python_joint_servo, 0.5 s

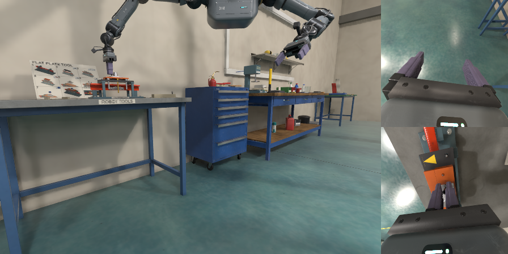R joints -40 102 -52 64 2 35 -36, 108 -812 1032, 0 0 -100, -71 -70 0, 12. L joints 17 57 -53 104 -18 -8 -141, 478 187 1028, 53 -58 -62, -80 -59 -12, 94. Torso joints 655. Base. Camera 1380 -194 869, -99 -6 -16, -6 100 -1
right.servo_j([-0.690, 1.775, -0.900, 1.122, 0.037, 0.608, -0.628])
right.gripper.move(0.012)
left.servo_j([0.298, 1.000, -0.920, 1.821, -0.321, -0.147, -2.462])
left.gripper.move(0.094)
torso.move(0.655)
base.move(0.000, 0.000, 0.000)

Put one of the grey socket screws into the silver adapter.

right.servo_j([-0.712, 1.758, -0.859, 1.106, 0.009, 0.611, -0.659])
right.gripper.move(0.027)
